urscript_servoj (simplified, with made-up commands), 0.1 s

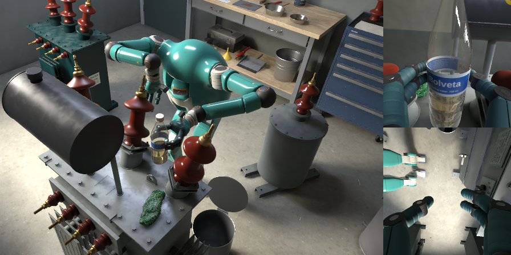R joints 126 29 -65 90 105 -101 79, 411 76 1048, 0 0 -100, 98 20 0, 45, tips 0 -32 146, 12 31 147, -12 30 147. L joints 114 100 -98 128 -8 -52 -157, 622 326 1115, 100 -1 0, -1 -100 0, 58, tips 0 39 145, 12 -36 146, -12 -36 146. Torso joints 414. Camera 1306 974 1996, -61 -45 -65, -63 77 6
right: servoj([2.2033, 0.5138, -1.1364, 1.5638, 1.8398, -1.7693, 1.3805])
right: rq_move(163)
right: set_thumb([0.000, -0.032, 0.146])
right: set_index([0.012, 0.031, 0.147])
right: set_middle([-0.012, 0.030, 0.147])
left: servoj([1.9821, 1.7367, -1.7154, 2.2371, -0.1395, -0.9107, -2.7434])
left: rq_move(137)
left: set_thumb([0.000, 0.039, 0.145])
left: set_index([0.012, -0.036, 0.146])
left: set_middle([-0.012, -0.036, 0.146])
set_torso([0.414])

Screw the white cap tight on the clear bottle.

left: servoj([2.0129, 1.6179, -1.7030, 2.1777, -0.0124, -1.1028, -2.8073])
left: rq_move(166)
left: set_thumb([0.000, 0.016, 0.140])
left: set_index([0.012, -0.018, 0.143])
left: set_middle([-0.012, -0.018, 0.143])
